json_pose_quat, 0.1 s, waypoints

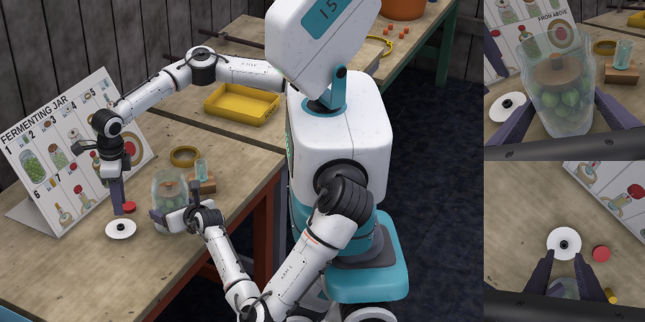R 580 -127 891, -1 0 -100, 0 -100 0, 37. L 447 -152 856, 43 -78 -46, -88 -48 0, 97. Base. Camera 277 1399 2129, -1 -81 -59, -100 3 -1
{"right": {"position": [0.580, -0.127, 0.891], "rotation": [0.000, 1.000, 0.000, -0.003], "gripper": 0.037}, "left": {"position": [0.447, -0.152, 0.856], "rotation": [0.268, 0.734, -0.434, 0.448], "gripper": 0.097}, "base": [0.000, 0.000, 0.000]}

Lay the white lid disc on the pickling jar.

{"right": {"position": [0.584, -0.127, 0.872], "rotation": [0.000, 1.000, 0.000, 0.000]}, "left": {"position": [0.447, -0.152, 0.857], "rotation": [0.263, 0.738, -0.430, 0.449], "gripper": 0.088}}
